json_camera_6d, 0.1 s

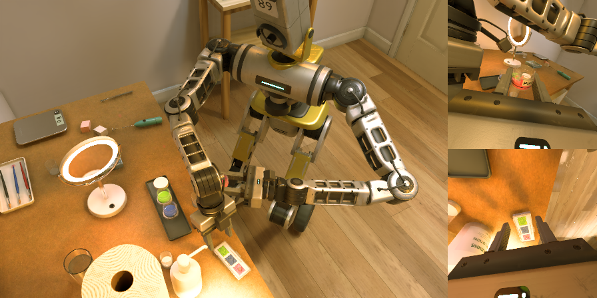R -12 240 1004, 14 78 61, 76 -47 44, 53. L -11 92 1044, -99 -12 10, 15 -73 66, 40. Base. Camera 1706, 0 -67 -75
{"right": {"position": [-0.012, 0.240, 1.004], "rotation": [-0.632, -0.403, 0.662, 0.763, -0.475, 0.438], "gripper": 0.053}, "left": {"position": [-0.011, 0.092, 1.044], "rotation": [0.003, -0.668, -0.744, 0.153, -0.735, 0.661], "gripper": 0.040}, "base": [0.000, 0.000, 0.000]}

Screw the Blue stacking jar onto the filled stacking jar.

{"right": {"position": [-0.051, 0.215, 1.017], "rotation": [-0.688, -0.417, 0.594, 0.717, -0.517, 0.467], "gripper": 0.053}, "left": {"position": [-0.011, 0.093, 1.044], "rotation": [0.003, -0.668, -0.744, 0.153, -0.735, 0.661], "gripper": 0.030}, "base": [0.000, 0.000, 0.000]}
